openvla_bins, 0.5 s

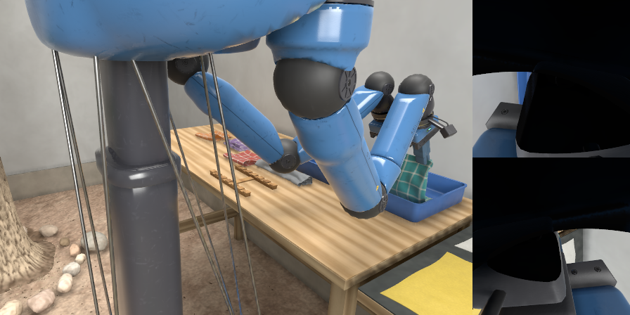R 525 2 974, 36 76 54, 77 -57 30, 2. L 473 -23 1052, 38 77 51, -76 58 -30, 4. Base. Camera 478, 1 -95 -32

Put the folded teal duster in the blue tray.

114 147 126 126 127 130 0 114 147 126 126 127 131 0 128 128 128
